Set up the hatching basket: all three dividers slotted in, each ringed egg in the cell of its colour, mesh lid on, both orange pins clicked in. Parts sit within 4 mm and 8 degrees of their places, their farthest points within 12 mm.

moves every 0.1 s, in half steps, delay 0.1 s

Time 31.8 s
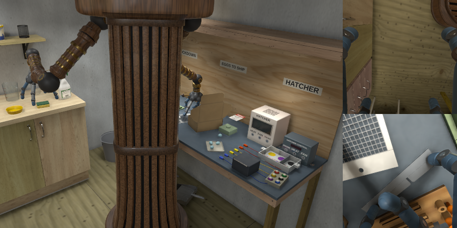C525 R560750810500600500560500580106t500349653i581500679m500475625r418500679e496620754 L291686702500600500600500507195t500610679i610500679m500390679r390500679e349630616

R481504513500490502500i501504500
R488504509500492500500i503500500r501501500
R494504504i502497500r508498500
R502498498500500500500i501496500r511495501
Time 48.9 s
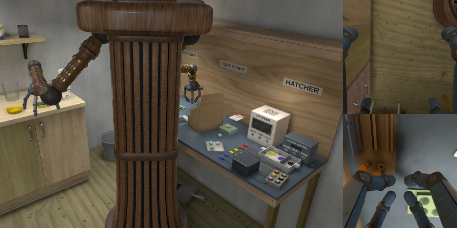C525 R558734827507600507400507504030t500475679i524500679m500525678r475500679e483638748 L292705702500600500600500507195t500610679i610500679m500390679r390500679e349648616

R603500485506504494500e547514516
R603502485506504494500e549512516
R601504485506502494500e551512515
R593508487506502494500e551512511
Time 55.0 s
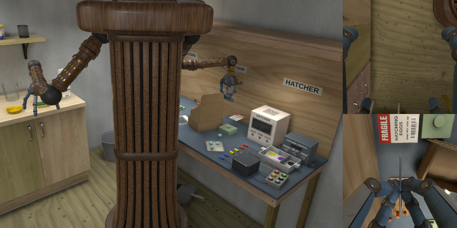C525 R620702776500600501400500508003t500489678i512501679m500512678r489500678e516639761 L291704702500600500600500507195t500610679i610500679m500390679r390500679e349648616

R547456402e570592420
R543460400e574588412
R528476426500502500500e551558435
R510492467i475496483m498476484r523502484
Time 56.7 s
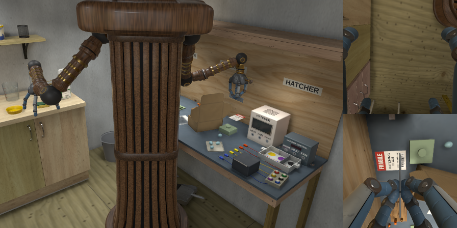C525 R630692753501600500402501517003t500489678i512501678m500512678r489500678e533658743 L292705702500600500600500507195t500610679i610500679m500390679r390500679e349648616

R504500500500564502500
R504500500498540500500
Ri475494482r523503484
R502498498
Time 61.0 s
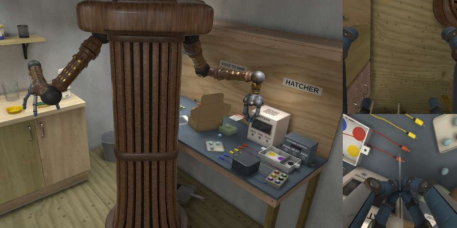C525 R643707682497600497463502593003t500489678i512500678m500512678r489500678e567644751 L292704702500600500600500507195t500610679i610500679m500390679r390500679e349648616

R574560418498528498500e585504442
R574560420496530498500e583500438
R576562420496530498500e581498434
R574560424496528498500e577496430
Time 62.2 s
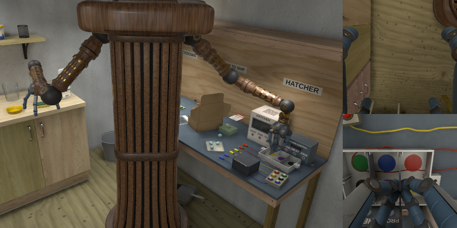C525 R676736645494600496508505600003t500489678i512500678m500512678r489500678e606643717 L292704702500600500600500507195t500610679i610500679m500390679r390500679e349648616

Rt501518489
R500502498t501518489
R500506498502502500500t501518489
R498508498502506500500t501518489i475490483
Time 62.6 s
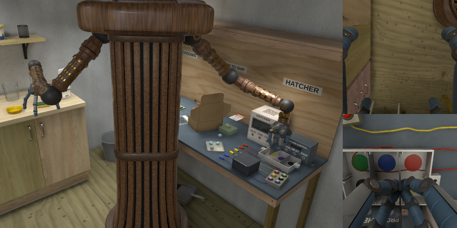C525 R676736645494600495507505600003t500489679i512500678m500512678r489500678e606644718 L292704702500600500600500507195t500610679i610500679m500390679r390500679e349648616

R498510498t501518488i475490482
R500510498t501518488
R502508500t501518488r522505485
R502504502t501518489
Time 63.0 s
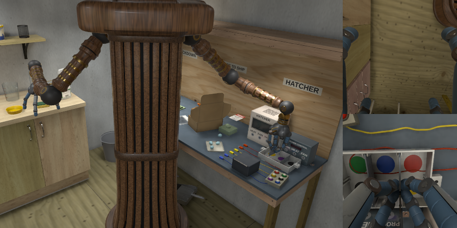C525 R676738645494600496510504599003t500489678i512500678m500512678r489500678e606644716 L292704702500600500600500507195t500610679i610500679m500390679r390500679e349648616

R502502502t501518489
R504502502t501518489
R502504500502500498500t501518488
R500508498506500494500t502518488
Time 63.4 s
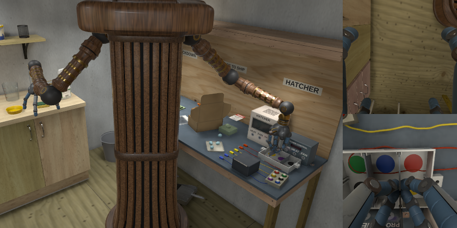C525 R677739646494600496510504599003t500488679i512500678m501511678r489500678e606644716 L292704702500600500600500507195t500610679i610500679m500390679r390500679e349648616

R498510498506500494500t502518488
R498510496506500494500t502518488
R498512496t502518488m495478485
R498512498502500496500t502518488
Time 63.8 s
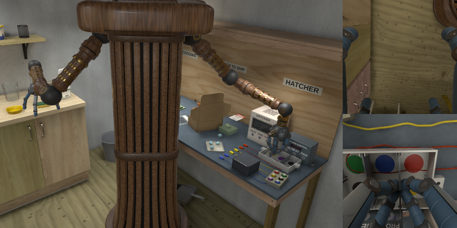C525 R677740646498600500510500599003t500488678i512500678m500511678r489500678e606645716 L292704702500600500600500507195t500610679i610500679m500390679r390500679e349648616

R498514498502500498500t502518488i475490482
R498514498t502518489
R500512498t502518489e504500498
R500512498t502518489e504498500
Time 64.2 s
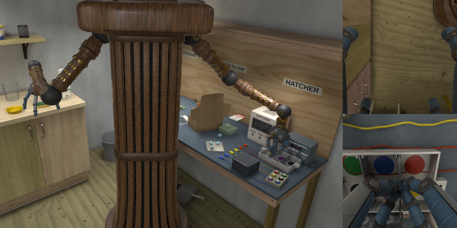C525 R676743645500600501510499599003t500489678i511500678m500511678r489500678e605646715 L292704702500600500600500507195t500610679i610500679m500390679r390500679e349648616

R500510498t502518488
R500510498t502518488
R500512498t502518488
R500512500t502518489
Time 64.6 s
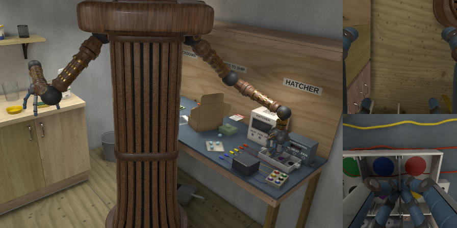C525 R677745645500600501510499599003t500489678i511500678m500511678r489500678e606646714 L292704702500600500600500507195t500610679i610500679m500390679r390500679e348648616

R500510500t502518489
R500510498t502518489
Rt502518488
Rt502518488i475489482
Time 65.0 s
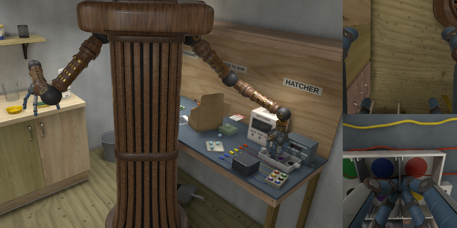C525 R676747645500600501510499599003t500488678i511500678m500511678r489500678e606647713 L292704702500600500600500507195t500610679i610500679m500390679r390500679e348648616

Rt502518488
Rt502518489m494478485
R498502498t502518489
R492500492t502518489
R483500485t502518488
R479500481t502518488
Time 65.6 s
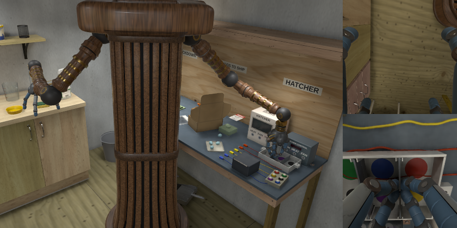C525 R676747645500600501510499600003t500488678i511500678m500511678r489500678e605647714 L292704702500600500600500507195t500610679i610500679m500390679r390500679e348648616

R479500481t502518488
Rt502518489
R494500494t502518489
Rt502518488
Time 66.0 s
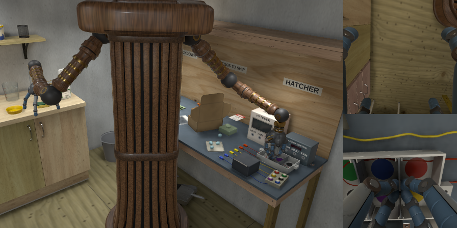C525 R673747642500600501510499600003t500488678i511500678m500511678r489500678e604648713 L292704702500600500600500507195t500610679i610500679m500390679r390500679e348648616

Rt502519488
Rt502519488
Rt502519488
Rt502519488 Li506500498r494500498
Rt502519488 Li516500493r484500493
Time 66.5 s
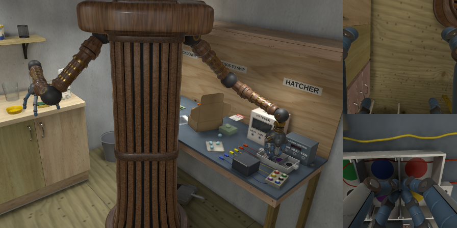C525 R672747642500600501510499600003t500488678i511500678m500511678r489500678e604648713 L292704702500600500600500507195t500610679i610500679m500390679r390500679e348648616

Rt502519488 Li525500486r475500486
Rt502519488 Li527500483r473500483
Rt502519488 Li519500487r481500487
Rt502519488 Li512500491r488500491
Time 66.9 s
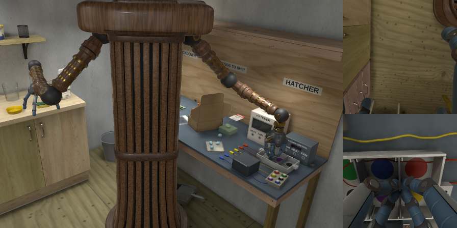C525 R672747642500600501510499600003t500488678i511500678m500511678r489500678e604648713 L292704702500600500600500507195t500610679i638500664m500390679r362500664e348648616

Rt502519488
Rt502519488
Rt501514492i481496488m496483490r517504489
Rt500505498i493497497m498494497r506501497
Rt500499500i501500500m500501500r499500500
Rr499500500
Rt500498499i501499499m499501499r498500499
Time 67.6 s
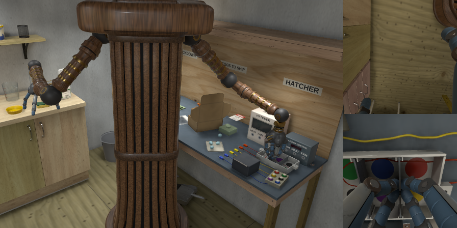C525 R672747642500600501510499599007t500487679i513501679m501513679r487499679e604648713 L292704702500600500600500507195t500610679i645500658m500390679r355500658e348648616

Rt500498499i502499499m499502499r498501499
Rt500494500i506499500m499506500r494501500
Rt500490500i511499500m499511500r489501500
Ri509500501m499509501r492500501
Rt500496500i505500500m500505501
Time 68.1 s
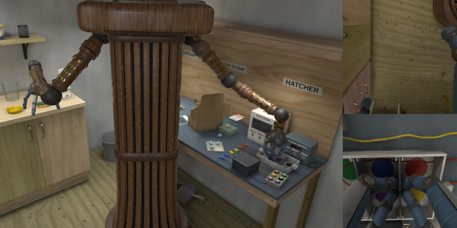C525 R672748642500600501510499599019t500480678i519500678m500519678r482500678e604648713 L292704702500600500600500507195t500610679i645500658m500390679r355500658e348648616

Ri501500501m500501501
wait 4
R498498500
hold
hold
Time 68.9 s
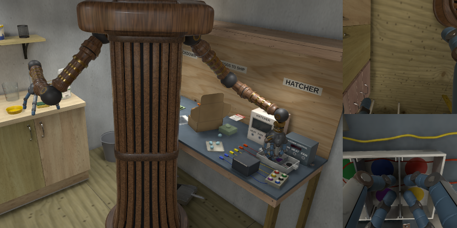C525 R672747642500600501510499599028t500476678i524500679m500523679r477500679e604648713 L292704702500600500600500507195t500610679i645500658m500390679r355500658e348648616

hold
R500472498e505488512 Lt500494500m500506500
R496442504e505480526 Lt500489500m500511500
R479428523e488482549 Lt500489500m500512500
R460430546500502500500e469486568 Lt500491500m500511500
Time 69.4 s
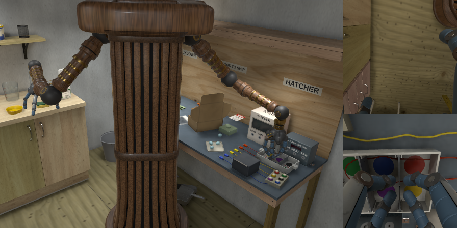C525 R672741642500600501510499599028t500476678i524500679m500523679r477500679e604646716 L292704702500600500600500507187t500603679i645500658m500397679r355500658e349648616

R445428567500514502500e458480586 Lt500494500m500511500
R436428577500528502500e455468596 Lt500495500m500511500
R432432583500542502500e455454600 Lt500495500m500511500
R432434585500552504500e455442600 Lt500493500m500511500
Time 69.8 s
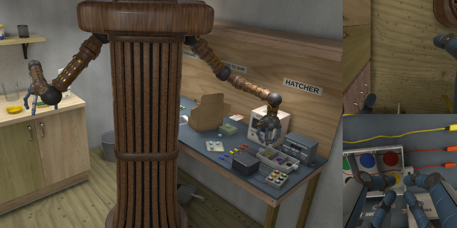C525 R661726655501600501520499598028t500476678i523500679m500523679r477500679e595642734 L292704702500600500600500507162t500593679i645500658m500411679r355500658e349648616

R430436586500554504500e453432596 Lt500492500m500511500
R430438586502554504500e449426593 Lt500492500m500512500
R434440589502554504500e444420589 Lt500492500m500512500
R439442593500556504500e440412585 Lt500492500m500512500
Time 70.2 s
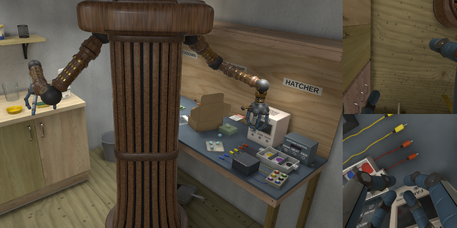C525 R646712674502600501557498582028t500476678i523500679m500523679r477500679e584628756 L292704702500600500600500507139t500584679i645500658m500425679r355500658e349648616

R445444599500556504500e434404581 Lt500492500m500512500
R453448604500554504500e428402574 Lt500492500m500512500
R461454610500554504500e425400564 Lt500492500m500512500
R472458614502554502500e423402554 Lt500489500m500512500
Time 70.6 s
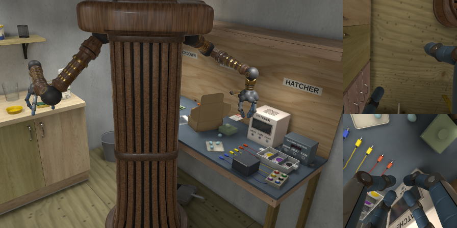C525 R634700696501600501585499553028t500476678i523500679m500523679r477500679e569608773 L292704702500600500600500507115t500573679i645500658m500439679r355500658e349648616

R482462617502554502500e426404544 Lt500488500m500513498
R500500494500502500500 Lt500488499m500513493
Lt500487500m500512490
Lt500488500m500511487
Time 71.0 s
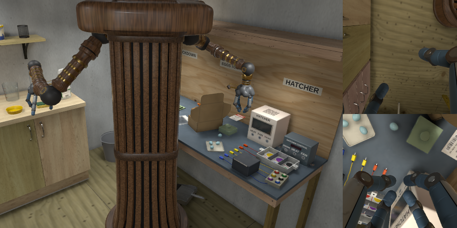C525 R631697703501600500592499539028t500476678i524500679m500523679r477500679e563601777 L292704702500600500600500507085t500559679i645500658m500455677r355500658e349648616

Lt500488497m500504494
Lt500487490m500504494
R500500498e494508500 L500500498t500489488m500503497
Re486520499 Lt500490489m500499500
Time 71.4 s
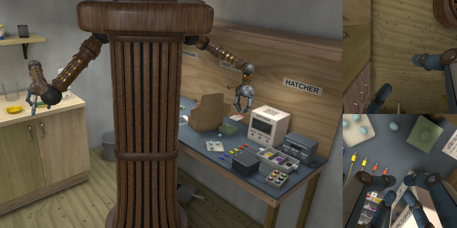C525 R631697703501600499592499539028t500476678i524500679m500523679r477500679e562601778 L292704702500600500600500507058t500543675i645500658m500465665r355500658e349648616

Re484530495 Lt500496499i498500502m500504498r502500502
Re484530495 Lt500502503i493500506r507500506
Lt500503504i492500506r508500506
Lt500501500i493500506m500502499r507500506
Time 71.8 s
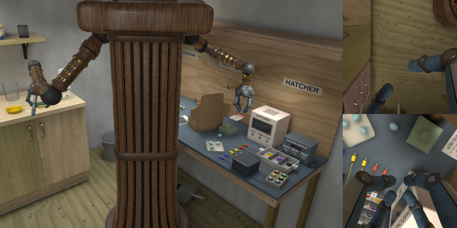C525 R631697704501600500592499539028t500476678i524500679m500523679r477500679e560607777 L291705702500600500600500507047t500535668i643500660m500469662r357500660e349648616

Lt500498498i493500505r507500505
Lt500498497i494500504r506500504
Lt500498496i509500492m500497501r491500492
Re484528493 Lt500497496
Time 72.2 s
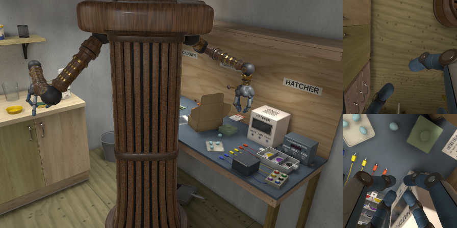C525 R631697703501600500592499539028t500476678i524500679m500523679r477500679e560607776 L292705702500600500600500507045t500535667i634500667m500470662r366500667e349648616

Re471552487 Lt500498497
Re469560482
Re473558479
Re473558477
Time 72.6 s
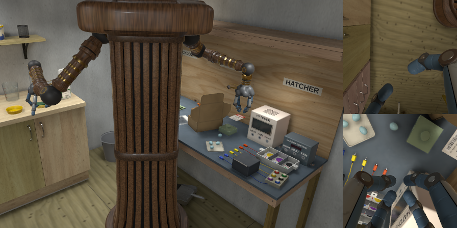C525 R630697703501600499592500539028t500476678i524500679m500523679r477500679e555616774 L292705702500600500600500507045t500533663i645500658m500468662r355500658e349648616

Re475558475
Re477556473
Re476556469
Re478554467
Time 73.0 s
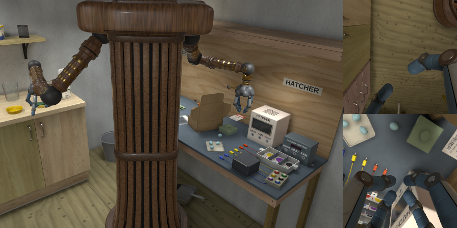C525 R630697703501600499592500539028t500476678i524500679m500523679r477500679e550629768 L292705702500600500600500507045t500533663i645500658m500468662r355500658e349649616

Re480552467
Re482550465
hold
hold
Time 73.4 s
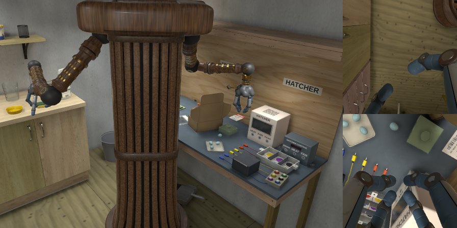C525 R631697703501600499592499539028t500476678i524500679m500523679r477500679e545640761 L291705702500600500600500507045t500533663i645500658m500468662r355500658e349648616

hold
R501492528i498500499m500499500e493466528
R501484562t500501500i497500499m500498499r502500499e480442545
R501476592t500506497i489500494m500490495r510500495e462444544
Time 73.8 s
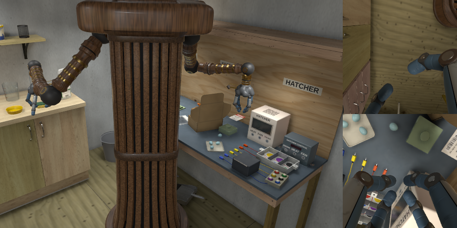C525 R631696705501600500592499539027t500476678i523500679m500523679r477500679e545638762 L292705702500600500600500507045t500533663i645500658m500468662r355500658e349648616

R499472608t500501500i499500500m500499500r500501500e452454534
R498472618500504500500t500505498i492500497m500492497r507500497e447454531
R494474620500508500500t500510495i486500492m500486492r514500492e447450529
R488478619500520500500t500499501i503500502m500503502r497500502e447446529
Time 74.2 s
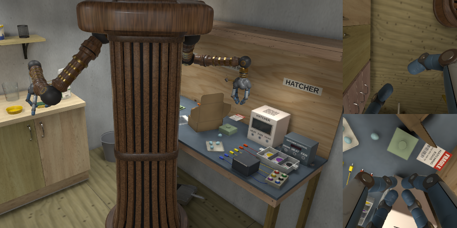C525 R630691728501600499592499538019t500480677i517500677m500518677r481500677e535627770 L291705702500600500600500507045t500533663i645500658m500468662r355500658e349648616

R480484617502532500500t500498502i502500502m500502502r497500502
R463494610502536500500t500498501i501501501m500501501r498500502
R443504599500538500500t500498502i506500503m500505503r496500503
R422516586502538500500i506500503m500505503
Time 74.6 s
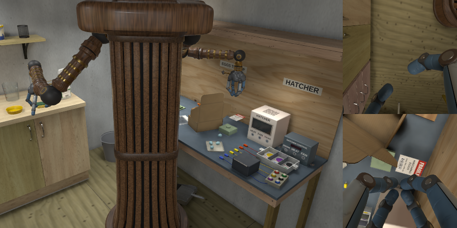C525 R624687754501600499598499518014t500482677i515500676m500515676r484500676e523616776 L292705702500600500600500507045t500533663i645500658m500468662r355500658e349648616

R408524577502538502500e401484487
R401528567502540502500e399488479
R399530563502540500500i501500500m500501500e401474479
R397532561502538502500
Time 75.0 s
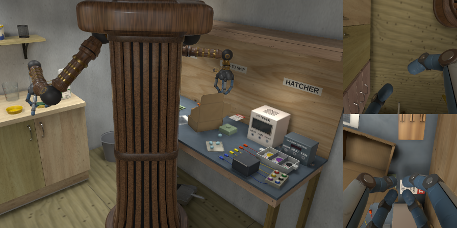C525 R605692772501600499599499489021t500479679i520500679m500520679r480500679e502612773 L291705702500600500600500507045t500533663i645500658m500468662r355500658e349648616

R397532559500538502500
R401530557500538502500
R407526555500536500500
R422522546502530500500e447472479
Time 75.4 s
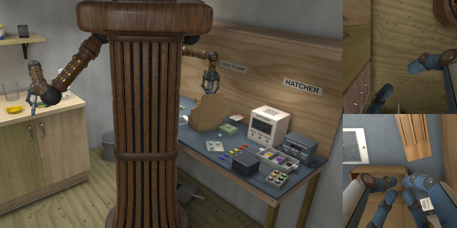C525 R582699785500600499592500461022t500479679i521500679m500521679r480500679e483606767 L291705702500600500600500507045t500533663i645500658m500468662r355500658e349648616

R442518533502522502500
R469508520
hold
R502500498500500500500
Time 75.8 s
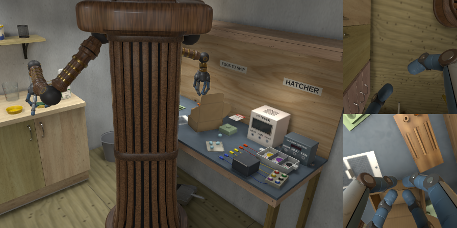C525 R568703793500600500584500446022t500479679i521500679m500521679r480500679e474602764 L291705702500600500600500507045t500533663i645500658m500468662r355500658e349648616

hold
hold
R502498498
hold
R504498498
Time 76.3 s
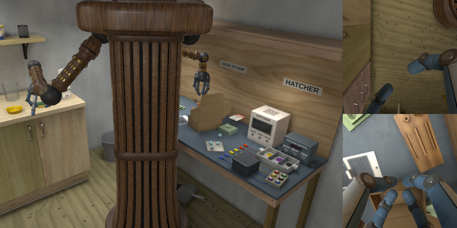C525 R568703793500600500584500446022t500479679i521500679m500521679r480500679e474602764 L291705702500600500600500507045t500533663i645500658m500468662r355500658e349648616

R506498498 L504496496
hold
hold
hold
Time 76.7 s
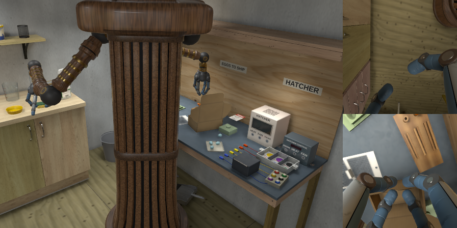C525 R569703793500600500584500446022t500479679i521500679m500521679r480500679e474602764 L292704701500600500600500507045t500533663i645500658m500468662r355500658e349648615

L504498498
L508500498
L514502499500500498500
L520506501502502496500
L528510501502502494500
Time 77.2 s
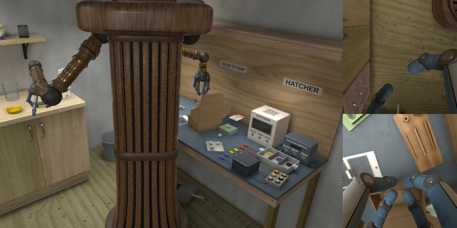C525 R569703793500600500584500446022t500479679i521500679m500521679r480500679e474602764 L293705702501600500600499507045t500533663i645500658m500468662r355500658e350649615

L536514502502502494500
L544516504502502492500e512510497
L552518505503504488500e512510497
L560520505503504486500e518514499
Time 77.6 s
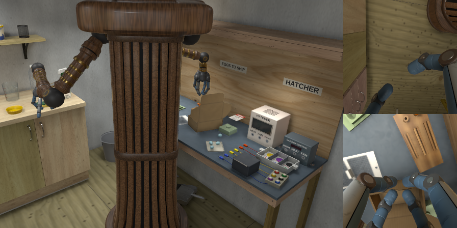C525 R569703793500600500584500446022t500479679i521500679m500521679r480500679e474602764 L302709703507600501600493505045t500533663i645500658m500468662r355500658e353651615

L571522508503504486500e524518501
L579524510505504484500e528520501
L585524514505506482500e530522502
L593524517507508480500e534524506
